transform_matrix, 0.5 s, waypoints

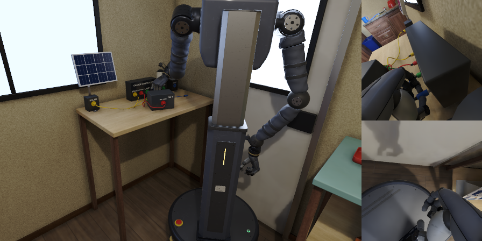R 101 -151 513, -19 60 -78, 22 -74 -63, 10, tips 17 29 106, 17 65 108, 7 43 74, -10 41 66, -22 39 59. L 515 450 834, 13 18 -97, 80 -60 0, 0, tips 19 -35 105, 19 -57 107, 6 -45 62, -10 -43 56, -22 -42 50. Base. Camera -1041 112 1319, 91 9 -40, 11 -99 3
right matrix: 0.957 0.220 -0.188 0.101 0.289 -0.744 0.603 -0.151 -0.007 -0.631 -0.775 0.513; gripper: 0.010; thumb: 0.017 0.029 0.106; index: 0.017 0.065 0.108; middle: 0.007 0.043 0.074; ring: -0.010 0.041 0.066; little: -0.022 0.039 0.059
left matrix: 0.590 0.796 0.134 0.515 0.776 -0.605 0.178 0.450 0.223 -0.001 -0.975 0.834; gripper: 0.000; thumb: 0.019 -0.035 0.105; index: 0.019 -0.057 0.107; middle: 0.006 -0.045 0.062; ring: -0.010 -0.043 0.056; little: -0.022 -0.042 0.050
base: 0.000 0.000 0.000

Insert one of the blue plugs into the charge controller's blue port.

right matrix: 0.957 0.218 -0.190 0.101 0.289 -0.745 0.601 -0.151 -0.011 -0.630 -0.777 0.514; gripper: 0.011; thumb: 0.016 0.029 0.106; index: 0.017 0.066 0.108; little: -0.021 0.038 0.059
left matrix: 0.591 0.795 0.134 0.521 0.775 -0.606 0.178 0.457 0.223 -0.001 -0.975 0.834; thumb: 0.020 -0.047 0.099; index: 0.021 -0.045 0.101; little: -0.022 -0.042 0.051
